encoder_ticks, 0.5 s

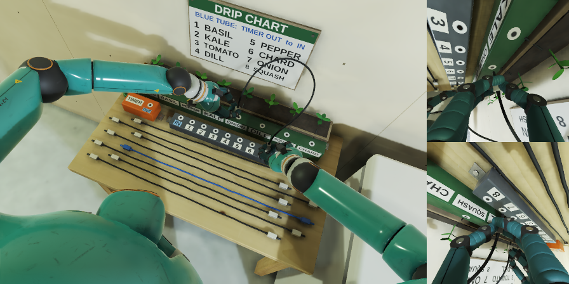R joints 61 63 -80 104 32 -29 -56, 534 -177 802, 59 38 -71, -71 66 -23, 0, tips 0 -8 145, 12 -2 143, -12 15 147. L joints 76 35 -81 73 -101 26 71, 609 -23 830, 41 -58 -70, 90 36 23, 0, tips 0 9 145, 12 3 142, -12 -13 147. Torso joints 481. Base. Camera 91 -140 1567, 45 15 -88, 38 -92 3
2739,2768,1141,3233,2407,1718,1408,0,0,-8,145,12,-2,143,-12,15,147,2913,2443,1130,2873,899,2347,2855,0,0,9,145,12,3,142,-12,-13,147,481,0,0,2048

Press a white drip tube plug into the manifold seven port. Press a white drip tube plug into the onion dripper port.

2742,2742,1139,3214,2385,1697,1403,0,0,2,140,12,-3,142,-12,-3,140,2907,2421,1130,2845,904,2342,2840,0,0,-1,140,12,4,142,-12,7,138,481,0,0,2048
